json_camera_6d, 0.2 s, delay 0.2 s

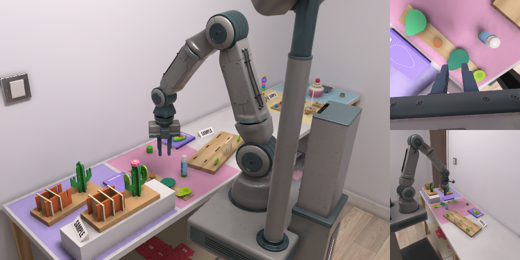R -113 81 1398, -3 89 45, 99 -5 15, 22. Base. Camera 831, 2 -90 -45
{"arm": {"position": [-0.113, 0.081, 1.398], "rotation": [-0.158, -0.444, 0.882, 0.987, -0.045, 0.154], "gripper": 0.022}, "base": [0.000, 0.000, 0.000]}

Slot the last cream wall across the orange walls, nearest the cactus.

{"arm": {"position": [-0.029, 0.059, 1.454], "rotation": [0.040, -0.447, 0.893, 0.999, 0.040, -0.025], "gripper": 0.022}, "base": [0.000, 0.000, 0.000]}
